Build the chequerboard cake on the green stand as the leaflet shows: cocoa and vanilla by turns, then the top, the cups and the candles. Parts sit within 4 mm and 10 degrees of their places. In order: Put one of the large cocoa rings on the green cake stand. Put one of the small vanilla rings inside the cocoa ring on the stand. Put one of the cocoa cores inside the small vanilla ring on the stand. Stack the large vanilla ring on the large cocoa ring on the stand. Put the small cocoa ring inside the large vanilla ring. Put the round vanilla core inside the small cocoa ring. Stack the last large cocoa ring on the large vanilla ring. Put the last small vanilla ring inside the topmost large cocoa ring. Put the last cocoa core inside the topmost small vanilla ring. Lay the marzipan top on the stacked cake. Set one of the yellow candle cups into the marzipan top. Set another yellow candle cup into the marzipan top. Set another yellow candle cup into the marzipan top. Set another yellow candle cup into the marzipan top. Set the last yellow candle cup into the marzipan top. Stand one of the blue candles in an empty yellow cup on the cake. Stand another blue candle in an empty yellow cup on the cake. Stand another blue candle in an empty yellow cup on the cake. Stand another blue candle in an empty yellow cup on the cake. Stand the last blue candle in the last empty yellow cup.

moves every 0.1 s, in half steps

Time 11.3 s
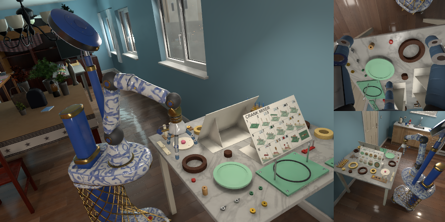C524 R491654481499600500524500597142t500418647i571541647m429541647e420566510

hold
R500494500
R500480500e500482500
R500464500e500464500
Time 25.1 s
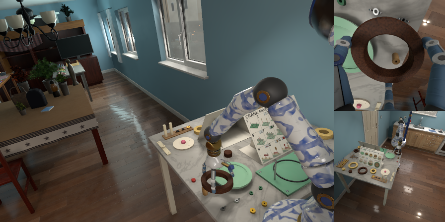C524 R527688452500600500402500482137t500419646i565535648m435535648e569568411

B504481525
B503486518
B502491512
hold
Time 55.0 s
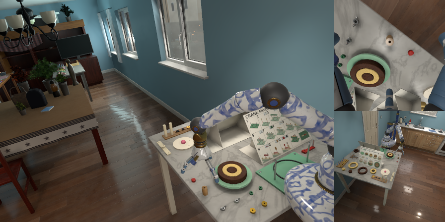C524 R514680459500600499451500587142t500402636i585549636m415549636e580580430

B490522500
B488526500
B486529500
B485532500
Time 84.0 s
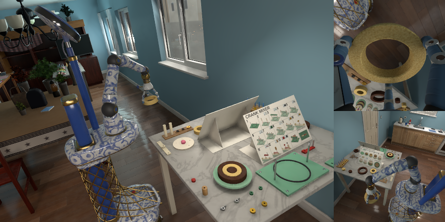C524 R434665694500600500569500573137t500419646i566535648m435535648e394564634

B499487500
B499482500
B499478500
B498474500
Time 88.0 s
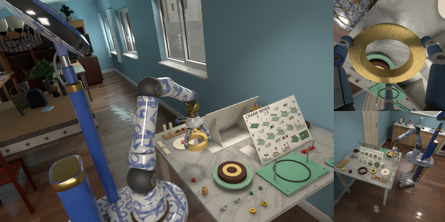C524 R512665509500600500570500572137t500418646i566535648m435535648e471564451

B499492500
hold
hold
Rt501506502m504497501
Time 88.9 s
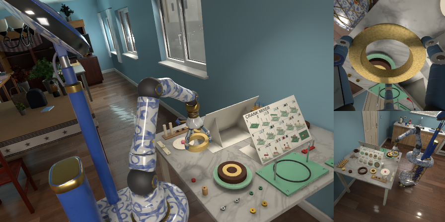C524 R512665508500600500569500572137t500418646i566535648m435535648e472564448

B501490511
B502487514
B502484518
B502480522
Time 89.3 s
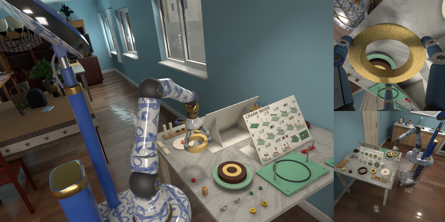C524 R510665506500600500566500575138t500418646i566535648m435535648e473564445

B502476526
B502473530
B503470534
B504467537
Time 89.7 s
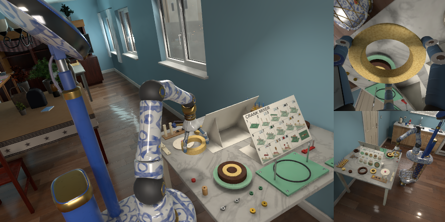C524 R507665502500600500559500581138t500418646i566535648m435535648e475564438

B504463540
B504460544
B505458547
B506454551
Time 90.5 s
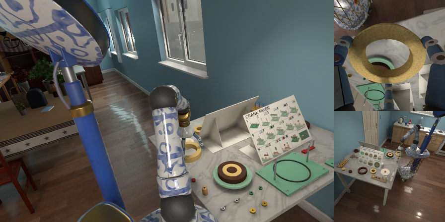C524 R498665487500600500533500595138t500418646i566535648m435535648e487564416

B508442564
B508441566
B508438569
B509437570
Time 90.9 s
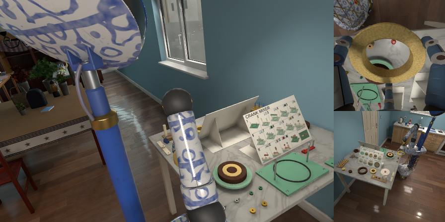C524 R495665475500600500513500599138t500418646i566535648m435536649e498564404

B509436571
B509434574
B509433574
B510431576
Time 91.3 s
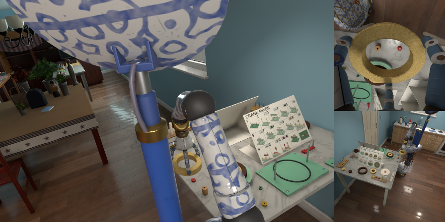C524 R495665462500600500491500600138t500418646i566535648m435536649e514564393

B510432576
Rt501507502i493494502m504496501 B510431577
B510430577
B510429578
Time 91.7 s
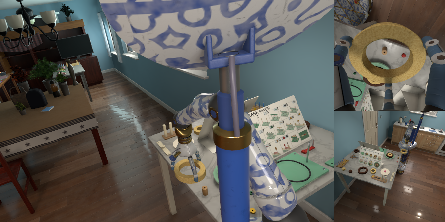C524 R498665449500600500468500595138t500418646i566535648m434536648e532564386

B510430578
B510431578
B510430579
B510431577
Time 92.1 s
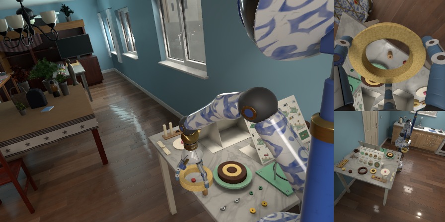C524 R504665436500600500446500584138t500419646i566536648m434535648e552564383

B510431576
B510431576
Rt501506502m505498501 B510432575
B509434573
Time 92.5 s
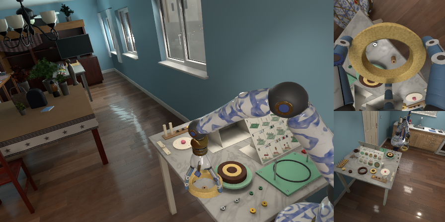C524 R512665426500600500428500570138t500419646i566536648m434535648e571564386

B509436572
B509437571
B508438568
B508440566
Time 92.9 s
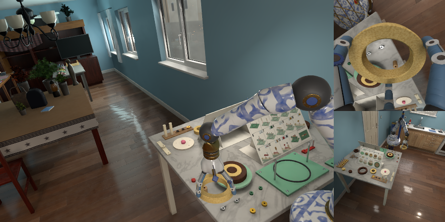C524 R522665418500600500415500553138t500419646i566536648m435536648e588564391

B508441565
B507445561
B507446560
B507449557
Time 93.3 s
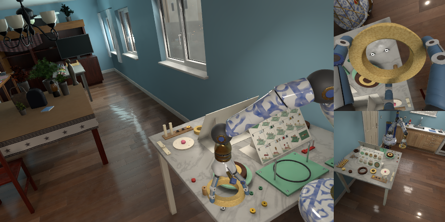C524 R532665413500600500407500536138t500419646i566536648m435536648e602564399

B506451555
B505454551
B505457547
B505459545
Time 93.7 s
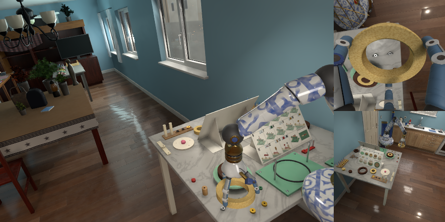C524 R541665410500600500402500520138t500419646i566536648m435536648e612564408

B504463542
B504465539
B503469534
B503472531
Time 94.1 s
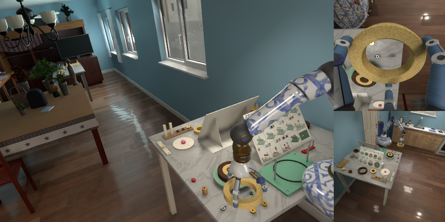C524 R547665409500600500400500509138t500419646i566536648m435536648e618564415

B503476527
B502479523
B501482520
B501486516
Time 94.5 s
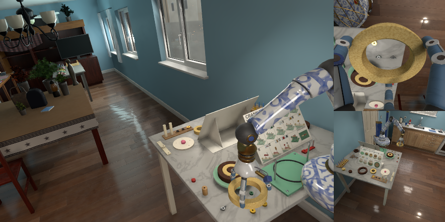C524 R552665409500600500400500501138t500419646i566536648m435536648e622564420

B501489512
B501492508
hold
Rt501506502i491494503m505499502
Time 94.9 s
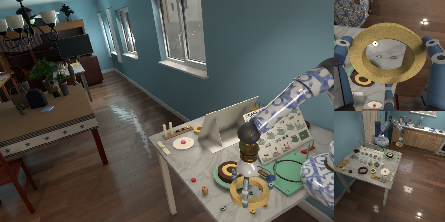C524 R553665409500600500400500499138t500419646i566536648m435536648e623564422

hold
hold
hold
hold
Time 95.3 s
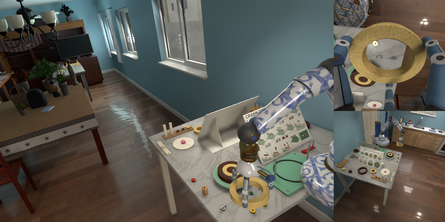C524 R553665409500600500400500499139t500419646i565536648m435537648e623564422

R500500504
R499506522500496500500
R496512542500492500500t501506502i493493502m505496501
R494520568500486500500
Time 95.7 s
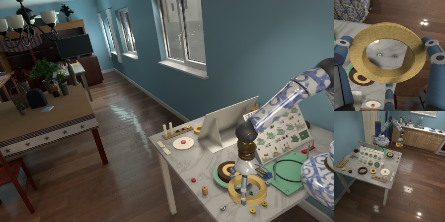C524 R552667415500600500400500494138t500418646i566536648m435537648e622564424

R493526587500482500500
R491530599500480500500
R491530601502480500500
R491530603502480502500
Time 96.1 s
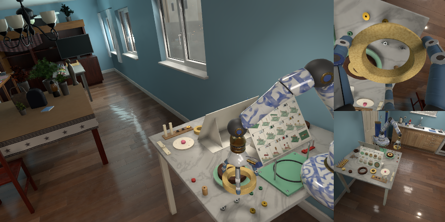C524 R550674437500600500402500479138t500418646i566536648m435536648e618566431

R492530605500480502500
R492532605500480500500
R491532601502480500500
R493534593502480502500
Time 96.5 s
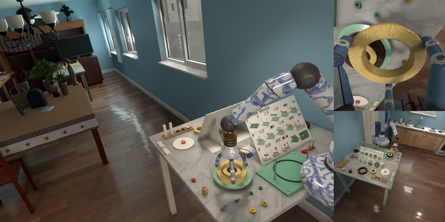C524 R547682459500600500407500464138t500418646i566535648m435536648e612570442

R494536582502482502500
R497538556500488500500
R497534528500492500500
R499520510
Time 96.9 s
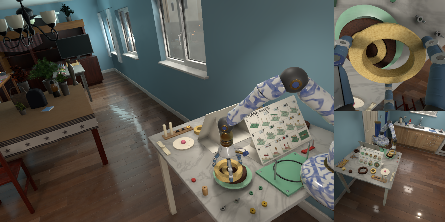C524 R546690469500600499410500456138t500418646i566535648m435536648e607575450

hold
R502498500
hold
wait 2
R500498498
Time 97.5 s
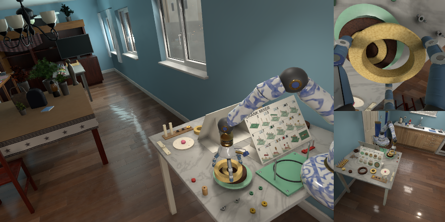C524 R547690469500600500410500456138t500418646i566535648m435536648e606575450

hold
hold
hold
R513500519
R526500537
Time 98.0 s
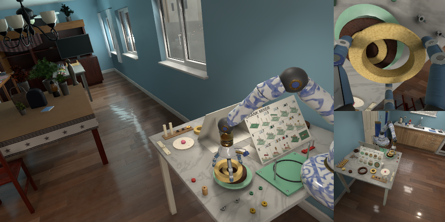C524 R547690471500600500410500456138t500418646i566535648m435536648e607575450

R533500546
R528502545
R520506531
R511510515
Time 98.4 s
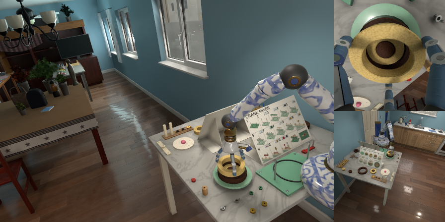C524 R553691479500600500410500456138t500418646i566535648m435536648e609574455

R504516506
R502518502t501506502i493495502
R500514500
R500510498
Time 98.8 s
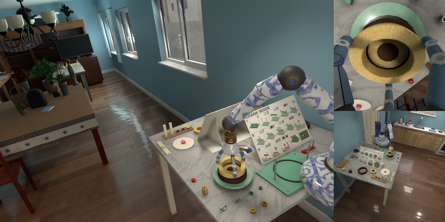C524 R554694480500600500410500456138t500418646i566536648m435536648e608576456

R500508498
R500504500
R500502500
hold
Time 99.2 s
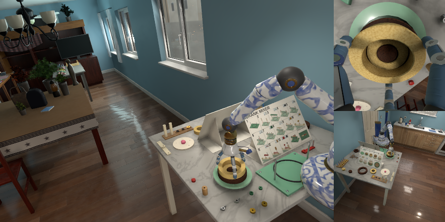C524 R554695480500600500410500456138t500418646i566536648m435536648e607576456

hold
Rt501505502i495496502m503498501
Rt500502501i498499501m501499501
Rt500499500i501500500m499500500
R500498500t500498500i501500500m499501500
Rt500498500i501501500m498501500
R500496500t500498500i502501500m498502500
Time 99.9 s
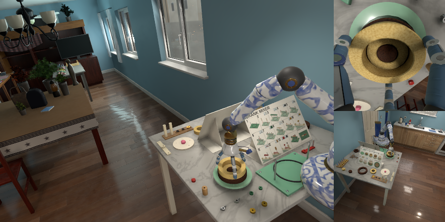C524 R554695480500600500410500456142t500416646i568537648m432537648e607576456

R500480500t500495498i505503498m495504498
R500464500t500493496i509507495m491506495
R502458500t500495496m491506494e515482485
R500460500i506505496
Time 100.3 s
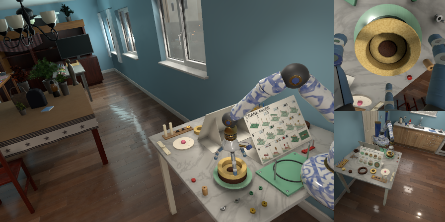C524 R554688480500600500410500456142t500410642i576543644m424543643e610573454

R500476500m497503498
hold
Ri501501499
Rt500501501
R504498502t500505503i496498502m503498502
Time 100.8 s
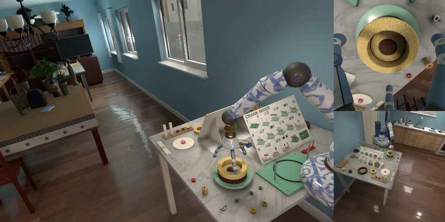C524 R554686480500600500410500456142t500409641i578545642m422545642e611572454

R520492507t500510505i491495504m508496504
R541484516500502500500t500512504i489494504m511494504
R565474525500504500500i491495503m510494503
R584470532500504500500t500505501i493496501m507496501
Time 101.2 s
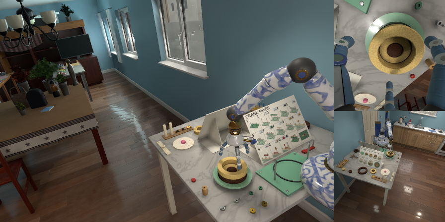C524 R562683483500600500410500457141t500421646i568539646m432539646e617568454

R592466537500506500500i495497500m505497500
R596464539500506498500t500503500i496498500
R598464537500506498500m502499500
R598464539500506498500t500503500
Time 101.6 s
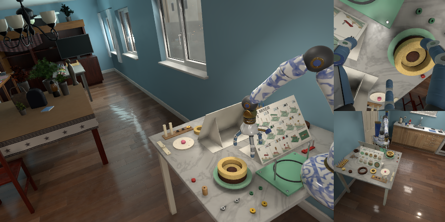C524 R582675492499600500408499461131t500425647i563536646m437536646e632559454

R598464541500506498500t500501501i497498501m503498501
R596464541500506498500t500505502i492495502m508495502
R596466543500506498500t500501500i501500500m499500500
R599466545500506498500t500501499m498501499
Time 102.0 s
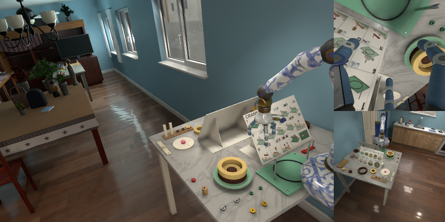C524 R603668501499600500406499465121t500429648i558533648m442534648e646555453

R599466545500506498500i504503499
R597466547502506498500
R595468549502506496500m499501500
R595468549500506496500
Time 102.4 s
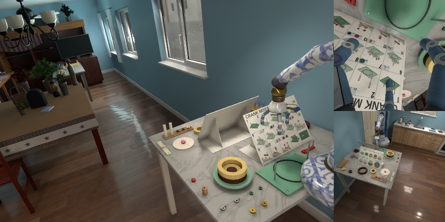C524 R624660511499600500405499469128t500428647i562536647m438536646e655553451

R595468553500506498500
R595468555500506498500
R591470557500506498500
R587470559500506498500
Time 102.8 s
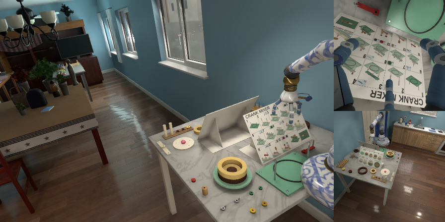C524 R644654523499600500404499473128t500428646i562536647m437536647e658553453

R586470564502506498500
R584472568502506498500
R580472572500506498500
R576474574500506498500
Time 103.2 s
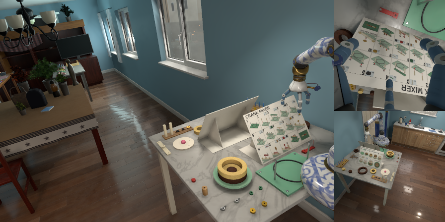C524 R662647538499600499402499478128t500428646i562536647m437536647e656555463

R574474576502506498500
R572474580502506498500
R569476584502506500500
R565480587502506500500
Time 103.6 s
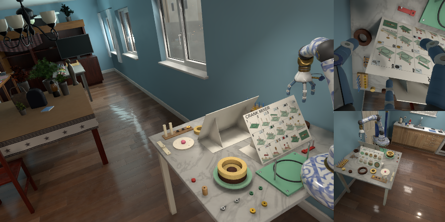C524 R677641556500600499402499482128t500428646i562536647m437536647e656563480

R563492587502506500500
R561512585502506500500
R554540579502506500500
R548564570502506500500
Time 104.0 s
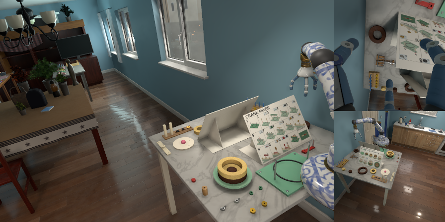C524 R690644574499600499401499487128t500428646i562536647m437536647e663577499

R537584556504506500500e521566557
R526596543504506500500
R520602531504506498500
R515606523502506500500
